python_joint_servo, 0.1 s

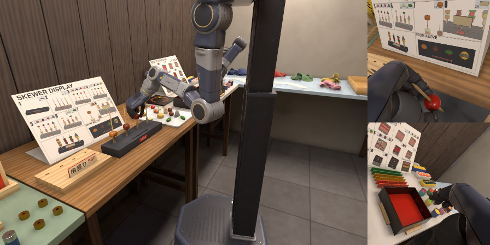R joints 98 3 26 120 45 -87 -47, 41 -560 253, 15 -31 -94, 40 -85 34, 96, tips 15 -12 123, 21 106 124, 4 106 125, -13 107 122, -28 104 102. L joints -25 4 -13 98 -25 -75 73, 436 18 110, 8 -27 -96, -88 -47 6, 12, tips 14 -27 124, 15 -64 125, 6 -45 63, -11 -43 56, -22 -42 51. Torso joints 690. Base. Camera 40 967 497, 16 -91 -39, -99 -17 -1
right.servo_j([1.718, 0.046, 0.449, 2.102, 0.791, -1.511, -0.814])
right.gripper.move(0.096)
right.move_thumb(0.015, -0.012, 0.123)
right.move_index(0.021, 0.106, 0.124)
right.move_middle(0.004, 0.106, 0.125)
right.move_ring(-0.013, 0.107, 0.122)
right.move_little(-0.028, 0.104, 0.102)
left.servo_j([-0.437, 0.071, -0.227, 1.709, -0.433, -1.313, 1.267])
left.gripper.move(0.012)
left.move_thumb(0.014, -0.027, 0.124)
left.move_index(0.015, -0.064, 0.125)
left.move_middle(0.006, -0.045, 0.063)
left.move_ring(-0.011, -0.043, 0.056)
left.move_little(-0.022, -0.042, 0.051)
torso.move(0.690)
base.move(0.000, 0.000, 0.000)

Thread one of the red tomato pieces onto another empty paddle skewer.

left.servo_j([-0.434, 0.056, -0.226, 1.669, -0.441, -1.260, 1.287])
left.gripper.move(0.000)
left.move_thumb(0.015, -0.039, 0.121)
left.move_index(0.017, -0.053, 0.122)
left.move_ring(-0.011, -0.044, 0.055)
left.move_little(-0.021, -0.041, 0.051)
